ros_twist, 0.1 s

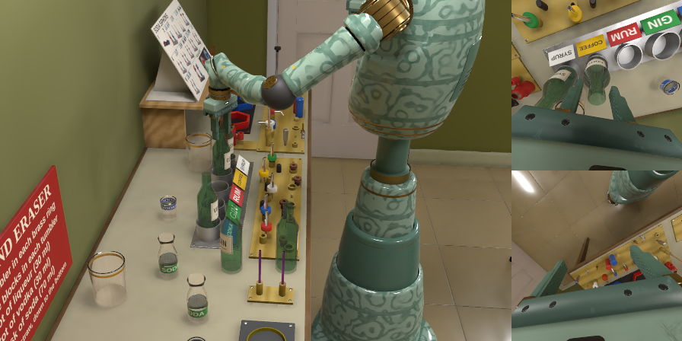R 256 -417 353, -1 0 -100, -1 100 0, 110. L 490 212 178, 0 0 -100, 18 98 0, 45. Base. Camera -300 1708 1011, 36 -79 -50, -91 -41 1

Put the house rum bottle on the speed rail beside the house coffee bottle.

right_twist: {linear: {x: 0.000, y: 0.000, z: 0.000}, angular: {x: 0.00, y: 0.00, z: 0.00}}
right_gripper: {position: 0.110}
left_twist: {linear: {x: 0.000, y: 0.000, z: 0.000}, angular: {x: 0.00, y: 0.00, z: 0.00}}
left_gripper: {position: 0.045}
cmd_vel: {linear: {x: 0.000, y: 0.000}, angular: {z: 0.00}}
